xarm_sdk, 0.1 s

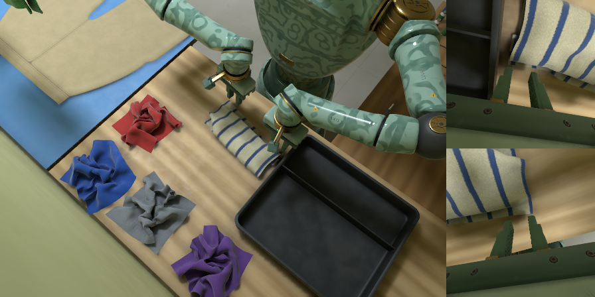R 394 -27 43, -1 1 -100, -13 -99 -1, 25. L 426 164 43, -1 1 -100, -2 -100 -1, 28. Base. Camera 856 305 933, -32 -26 -91, -65 76 1
right.set_servo_cartesian([393.6, -26.8, 43.4, -179.2, 0.5, -7.2])
right.set_gripper_position(197)
left.set_servo_cartesian([425.9, 164.3, 43.3, -179.6, 0.4, -1.0])
left.set_gripper_position(213)
base.move(0.0, 0.0, 0.0)

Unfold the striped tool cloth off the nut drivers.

right.set_servo_cartesian([393.7, -24.7, 42.6, -179.3, 0.5, -8.1])
left.set_servo_cartesian([426.0, 164.3, 43.0, -179.6, 0.4, -0.2])
base.move(0.1, 0.0, 0.0)
